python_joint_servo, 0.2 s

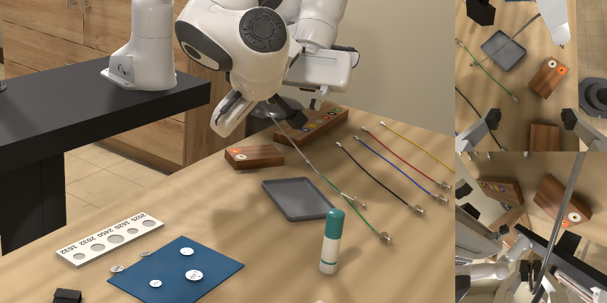R joints 8 49 23 74 31 75 10, 651 41 134, -47 59 -66, -13 -78 -61, 6. L joints -46 47 63 122 -5 17 -76, 668 149 114, 20 -64 -75, -98 -19 -10, 78. Camera 1353 -901 560, -57 71 -41, 76 65 7
right.servo_j([0.133, 0.860, 0.398, 1.293, 0.545, 1.304, 0.169])
right.gripper.move(0.006)
left.servo_j([-0.802, 0.823, 1.092, 2.121, -0.083, 0.290, -1.328])
left.gripper.move(0.078)

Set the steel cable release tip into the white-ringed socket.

right.servo_j([0.147, 0.811, 0.404, 1.368, 0.436, 1.204, -0.108])
right.gripper.move(0.005)
left.servo_j([-0.769, 0.846, 1.057, 2.028, -0.133, 0.439, -1.395])
